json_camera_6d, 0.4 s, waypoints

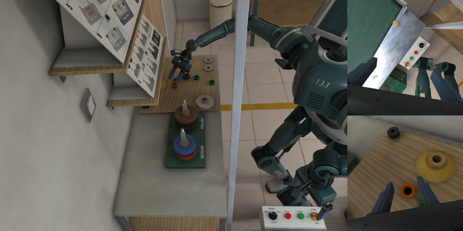R -2 -199 1593, -47 84 29, -60 -54 59, 47. L 423 264 908, 12 67 74, -31 -68 66, 110. Base. Camera 1906, -12 -67 -74
{"right": {"position": [-0.002, -0.199, 1.593], "rotation": [-0.649, -0.104, -0.754, -0.601, -0.538, 0.592], "gripper": 0.047}, "left": {"position": [0.423, 0.264, 0.908], "rotation": [-0.944, 0.306, -0.127, -0.310, -0.680, 0.665], "gripper": 0.110}, "base": [0.000, 0.000, 0.000]}

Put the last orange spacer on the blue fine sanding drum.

{"right": {"position": [0.005, -0.174, 1.620], "rotation": [-0.638, -0.093, -0.765, -0.621, -0.526, 0.582], "gripper": 0.047}, "left": {"position": [0.423, 0.264, 0.908], "rotation": [-0.944, 0.306, -0.126, -0.310, -0.680, 0.665], "gripper": 0.110}, "base": [0.000, 0.000, 0.000]}
